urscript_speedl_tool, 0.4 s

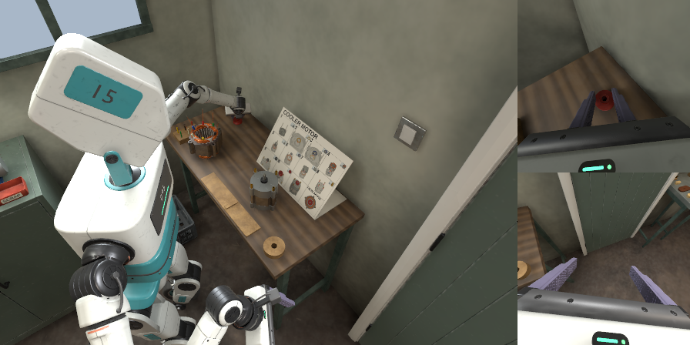R 87 869 252, 61 79 4, 6 0 -100, 128. L -117 1071 1414, -10 76 64, 99 -1 15, 40. Camera 1891, 0 73 68, 100 0 0

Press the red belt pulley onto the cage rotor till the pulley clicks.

speedl(in_tool([0.000, 0.000, 0.000, 0.00, 0.00, 0.00]), a=5) # right
rq_move(0) # right
speedl(in_tool([-0.007, 0.001, 0.009, 0.00, 0.00, 0.00]), a=5) # left
rq_move(255) # left
